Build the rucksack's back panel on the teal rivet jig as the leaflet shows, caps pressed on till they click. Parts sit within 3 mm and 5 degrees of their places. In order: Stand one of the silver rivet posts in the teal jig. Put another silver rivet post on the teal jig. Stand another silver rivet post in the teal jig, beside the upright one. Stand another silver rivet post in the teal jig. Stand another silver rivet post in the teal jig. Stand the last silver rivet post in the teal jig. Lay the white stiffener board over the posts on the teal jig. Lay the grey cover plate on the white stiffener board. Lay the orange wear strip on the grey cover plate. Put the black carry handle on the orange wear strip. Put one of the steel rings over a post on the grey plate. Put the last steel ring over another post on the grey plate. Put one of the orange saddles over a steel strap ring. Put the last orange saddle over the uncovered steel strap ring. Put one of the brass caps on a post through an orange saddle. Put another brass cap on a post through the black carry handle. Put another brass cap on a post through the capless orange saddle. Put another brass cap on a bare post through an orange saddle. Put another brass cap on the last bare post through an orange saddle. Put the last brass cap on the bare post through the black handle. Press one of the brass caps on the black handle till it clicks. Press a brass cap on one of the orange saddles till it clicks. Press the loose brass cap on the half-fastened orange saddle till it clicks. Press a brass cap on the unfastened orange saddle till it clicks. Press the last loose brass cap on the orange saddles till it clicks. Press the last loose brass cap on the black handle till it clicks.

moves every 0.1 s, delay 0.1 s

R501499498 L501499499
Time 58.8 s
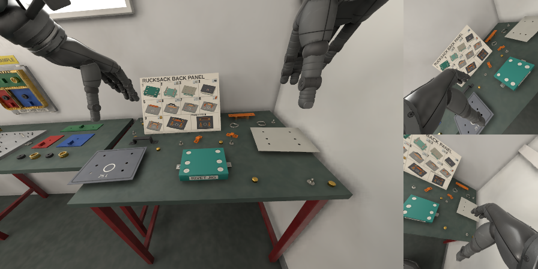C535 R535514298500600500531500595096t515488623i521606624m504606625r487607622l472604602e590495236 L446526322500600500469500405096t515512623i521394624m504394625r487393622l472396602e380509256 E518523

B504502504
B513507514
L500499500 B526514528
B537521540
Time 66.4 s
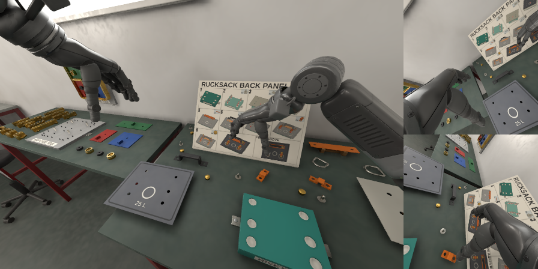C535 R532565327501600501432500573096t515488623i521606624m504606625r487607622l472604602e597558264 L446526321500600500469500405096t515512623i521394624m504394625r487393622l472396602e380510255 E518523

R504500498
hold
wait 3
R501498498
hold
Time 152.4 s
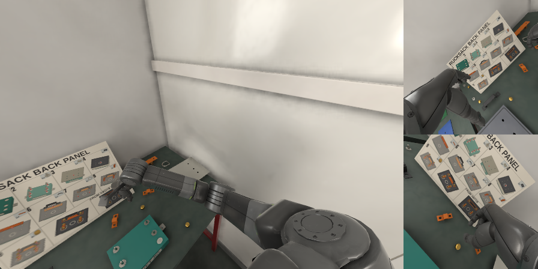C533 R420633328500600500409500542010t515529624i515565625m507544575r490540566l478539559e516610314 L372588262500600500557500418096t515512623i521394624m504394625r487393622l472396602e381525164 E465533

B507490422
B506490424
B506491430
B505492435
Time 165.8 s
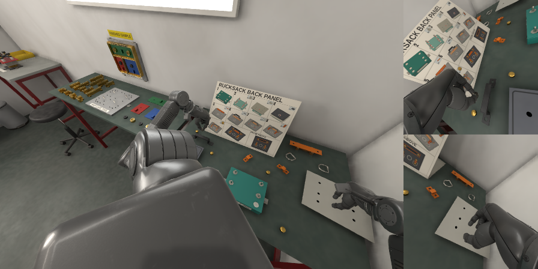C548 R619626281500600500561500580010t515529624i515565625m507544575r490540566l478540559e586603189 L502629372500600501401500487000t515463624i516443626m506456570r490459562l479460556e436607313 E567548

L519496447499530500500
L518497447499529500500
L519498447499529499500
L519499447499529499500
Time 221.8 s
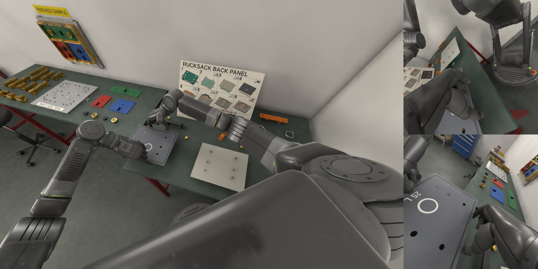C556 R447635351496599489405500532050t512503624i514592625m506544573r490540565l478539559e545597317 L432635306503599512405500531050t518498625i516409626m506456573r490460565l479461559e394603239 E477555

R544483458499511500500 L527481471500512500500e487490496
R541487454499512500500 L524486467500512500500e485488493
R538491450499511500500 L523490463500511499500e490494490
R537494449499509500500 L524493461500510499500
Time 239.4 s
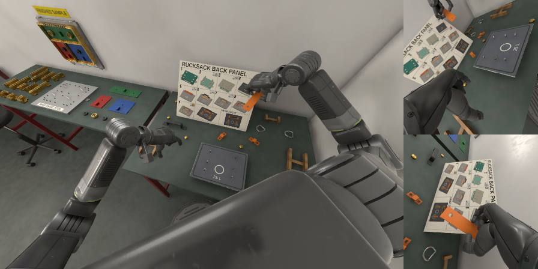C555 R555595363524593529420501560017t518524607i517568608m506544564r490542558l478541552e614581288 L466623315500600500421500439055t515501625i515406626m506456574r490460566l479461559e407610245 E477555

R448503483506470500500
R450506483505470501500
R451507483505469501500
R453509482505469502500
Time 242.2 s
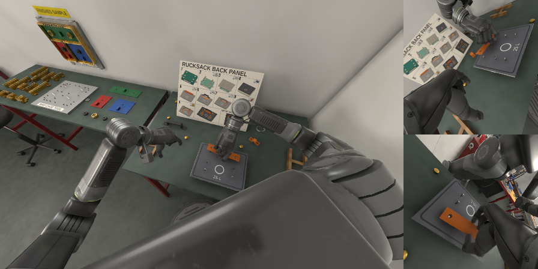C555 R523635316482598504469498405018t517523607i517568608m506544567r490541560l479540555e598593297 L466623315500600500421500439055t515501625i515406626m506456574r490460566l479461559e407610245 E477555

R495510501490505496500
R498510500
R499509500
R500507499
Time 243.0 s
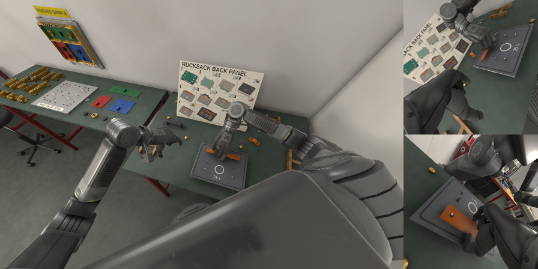C555 R522641317485599496464491407014t517525605i518565606m506544567r490541560l479540555e595596297 L466623315500600500421500439055t515501625i515406626m506456574r490460566l479461559e407610245 E477555

R499500498t500502500i500498500m500500499l500501499
Rt500502500i500498500r500501499
Rt500502500i500498500m500500498r499501498l500501498
Rt501502500i500503501m500499508r500499506l500499506
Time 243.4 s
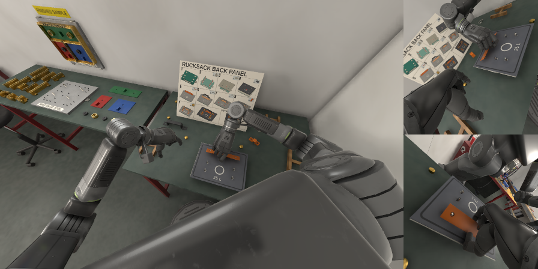C555 R522641316485599496464491407011t517528605i518562606m506544566r490542559l479541553e595596297 L466623315500600500421500439055t515501625i515406626m506456574r490460566l479461559e407610245 E477555

Rr500498507
Rt501500501m500500508
Rt501500502m500501504
Rr500500501
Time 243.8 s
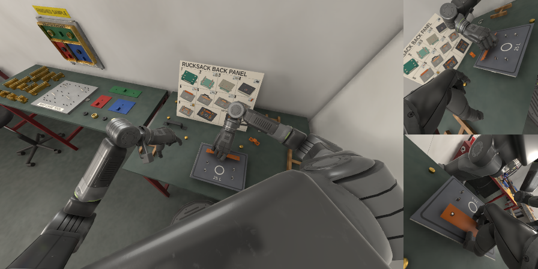C555 R522641317485599496464491407011t517529605i518566607m506544575r490540566l478540560e595596297 L466623315500600500421500439055t515501625i515406626m506456574r490460566l479461559e407610245 E477555

hold
Rt500499502m500500499
hold
hold
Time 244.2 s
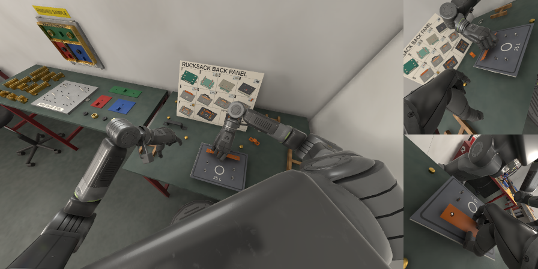C555 R522641317485599496464491407011t518529606i518566607m506544575r490540566l478540560e595596298 L466623315500600500421500439055t515501625i515406626m506456574r490460566l479461559e407610245 E477555

Rt500499502m500500499
hold
Rt500499503
hold
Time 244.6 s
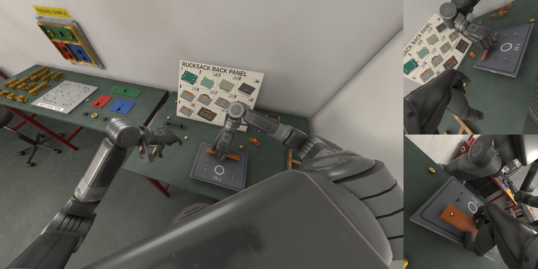C555 R522641317485599496464491407012t517528606i518566607m506544574r490540566l478540560e595596298 L466623315500600500421500439055t515501625i515406626m506456574r490460566l479461559e407610245 E477555

hold
hold
hold
hold
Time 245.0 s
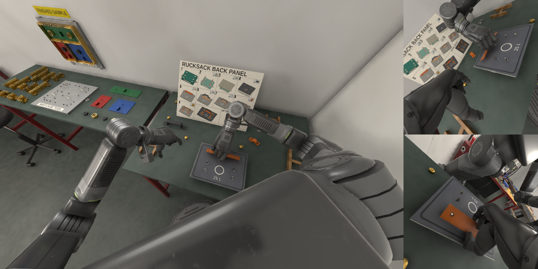C555 R522641317485599496464491407012t517528607i518566607m506544574r490540566l478540560e595596298 L466623315500600500421500439055t515501625i515406626m506456574r490460566l479461559e407610245 E477555

Rt500494502i499504500 L493493496
R499501498t499488501i498510500 L484487492
Rt499488500 L468486485
R499499499t499488500 L456490480e474495473
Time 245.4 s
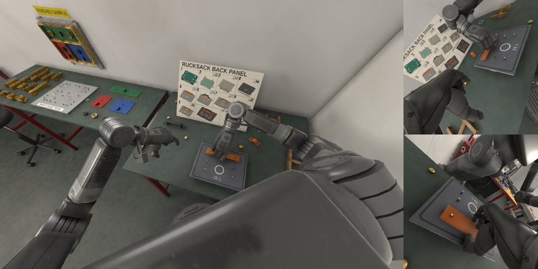C555 R522641316485599496464491407021t516522607i517572607m506544574r490540566l478540560e595596298 L462620313500600500421500439055t515501625i515406626m506456574r490460566l479461559e405609244 E477555

R499498500 L447495476
R500497500 L445498475
R500495500t500498499 L445502475
R500491500500501500500t500502499 L450505477
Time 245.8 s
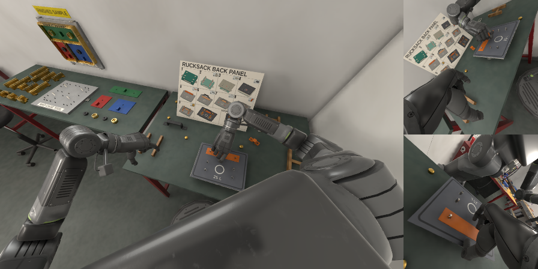C555 R522640316485599496464491407032t516513608i516576607m506544574r490540566l478540560e596596298 L439619302500600500421500439055t515501625i515406626m506456574r490460566l479461559e391605227 E477555

R498481501500502500500t500504499 L463509483
R496471502500505500500t500504499 L477512489
R491462507500512500500 L490509495
R486459512500521499500 L496503498500499501500
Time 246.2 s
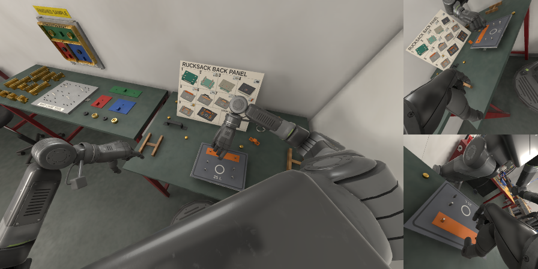C555 R521630318485599497457491410028t516517607i516576607m506544574r490540566l478540560e597594300 L428623297500600500421500439055t515501625i515406626m506456574r490460566l479461559e386602217 E477555

R482464515500526498500 L500500500
R480474516500529499500
R479482516500529499500
R479487516500530499500
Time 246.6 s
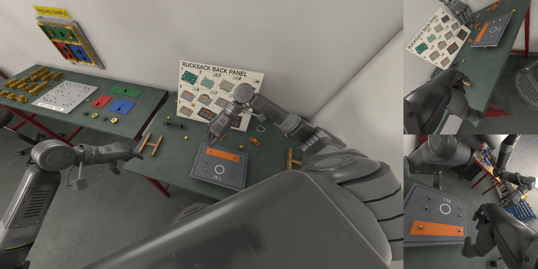C555 R513619324487599503426492433028t516517607i516576607m506544574r490540566l478540560e596592301 L428623297500600500421500438055t515501625i515406626m506456574r490460566l479461559e386602216 E477555

R478490516500529499500
R479492516499529499500
R479493516499529499500
R479494516499530499500
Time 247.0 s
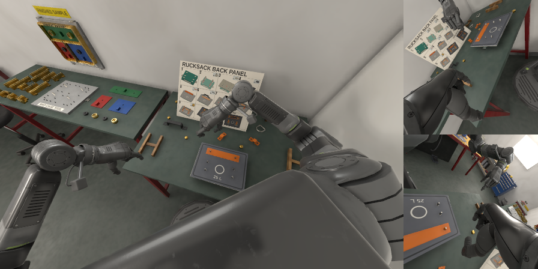C555 R505615331491599506405493468028t516517607i516576607m506544574r490540566l478540560e594593303 L428623297499600500421500438055t515501625i515406626m506456574r490460566l479461559e386602217 E477555

R479495516500530499500
R479496516500529499500
R479497516499529500500e479513504
R478498516499530500500
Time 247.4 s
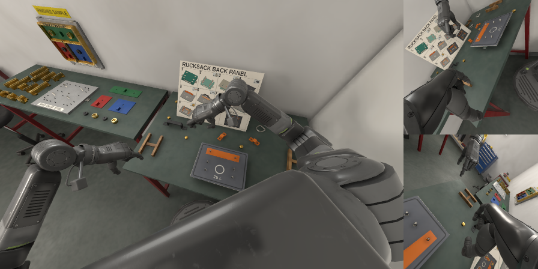C555 R497614338495600508400495508028t516517607i516576607m506544574r490540566l478540560e587596305 L428623297499600500421500438055t515501625i515406626m506456574r490460566l479461559e386602217 E477555

R479499516499530500500
R479499516499530499500
R479500517499530500500
R479501517499529500500
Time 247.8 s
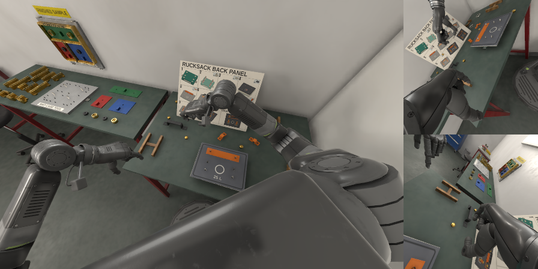C555 R488614345499600507413496548028t516517607i516576607m506544574r490540566l478540560e576601307 L428623297500600500421500438055t515501625i515406626m506456574r490460566l479461559e386602217 E477555

R480501517499529500500
R480502517499530500500
R480503517499530500500
R480504516499529500500
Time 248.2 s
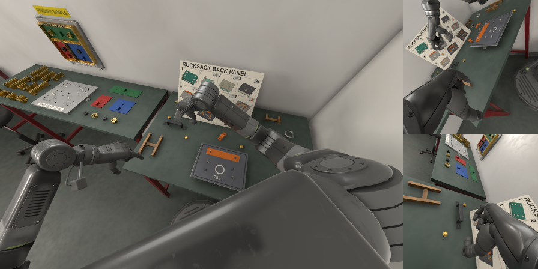C555 R480615352501600504439497579028t516517607i516576607m506544574r490540566l479540560e560605309 L428623297500600500421500438055t515501625i515406626m506456574r490460566l479461559e386602217 E477555

R480505516499529501500
R480507516499529501500
R480508517499529501500
R480511516499529500500e462493504
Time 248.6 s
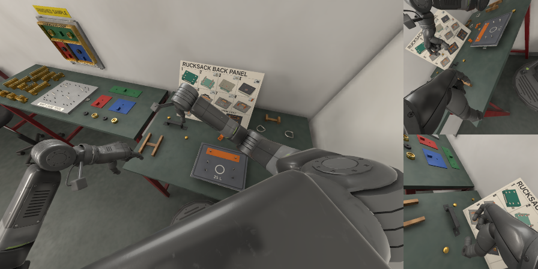C555 R472618359501600501476499597028t516517607i516576607m506544574r490540566l479540560e544606309 L428623297500600500421500438055t515501625i515406626m506456574r490460566l479461559e387602217 E477555

R480515516500530500500e465489506
R481520517500529501500e465490502
R483530515500526502500e466495494
R486537512500522501500
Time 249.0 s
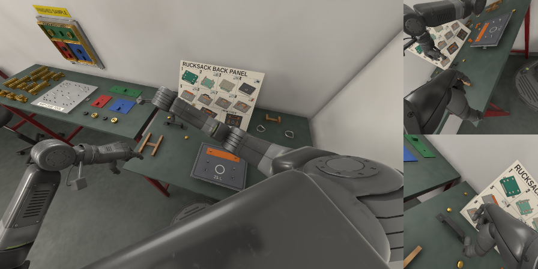C555 R464627366500600500515500599028t516517607i516576607m506544574r490540566l479540560e529602310 L428623297500600500421500438055t515501625i515406626m506456574r490460566l479461559e387602217 E477555

R492535507500514501500
R497526503500506501500
R501515501
hold
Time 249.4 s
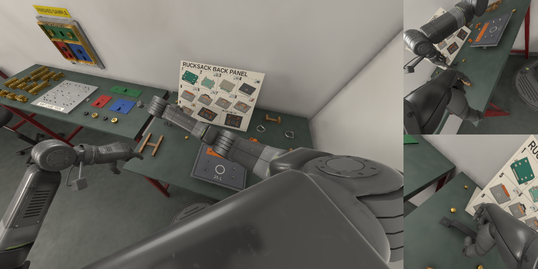C555 R461638368500600499528501596028t516517607i516576607m506544574r490540566l479540560e524603307 L428623297500600500421500438055t515501625i515406626m506456574r490460566l479461559e387602216 E477555

R502500499501500500500
hold
R501499499
hold
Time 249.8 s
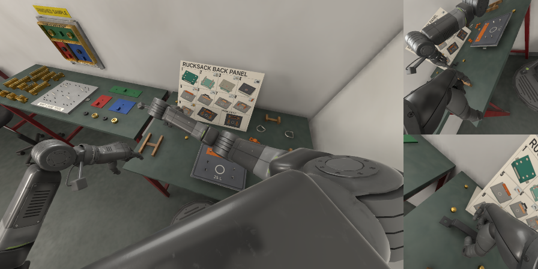C555 R461638368500600500528500596028t516517607i516576607m506544574r490540566l479540560e524603307 L428623297500600500421500438055t515501625i515406626m506456574r490460566l479461559e387602216 E477555

hold
hold
hold
R503499500 L503498500
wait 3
R502505500500502500500
